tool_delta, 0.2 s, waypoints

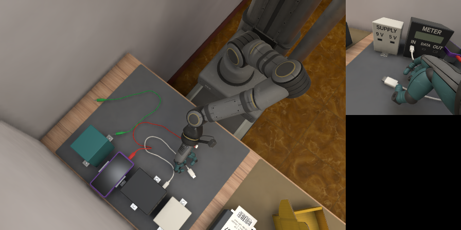R 71 1137 149, 29 85 -45, -84 0 -55, 16, tips 14 19 91, 14 60 92, 5 36 62. Base. Camera 1158, 1 96 30, 100 -1 0

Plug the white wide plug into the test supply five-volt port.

R508499526502500497499t500501500i500499500m500500500 B500500500
